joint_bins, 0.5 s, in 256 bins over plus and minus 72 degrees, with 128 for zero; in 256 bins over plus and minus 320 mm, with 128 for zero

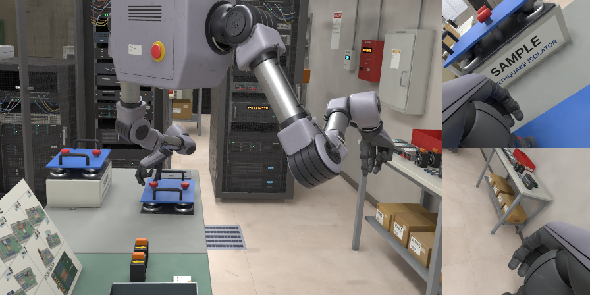R joints -10 38 126 26 -74 23, 429 -379 302, 0 0 -100, 100 0 0, 31, tips 15 24 125, 22 69 125, 5 69 125, -11 40 66, -27 37 59. L joints 8 14 65 -13 -99 133, 343 486 77, 1 0 -100, 74 -67 0, 27, tips 23 -30 124, 23 -73 126, 5 -72 125, -11 -40 66, -27 -38 60. Torso joints 739. Base. Camera -857 -936 668, 73 64 -23, 67 -75 4

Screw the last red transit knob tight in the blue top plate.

128 127 128 128 128 128 82 128 128 128 128 128 128 128 128 128 128 128 128 128 128 128 129 125 129 125 126 128 106 126 129 128 128 128 128 128 128 128 128 128 128 128 128 128 128 128 128 128
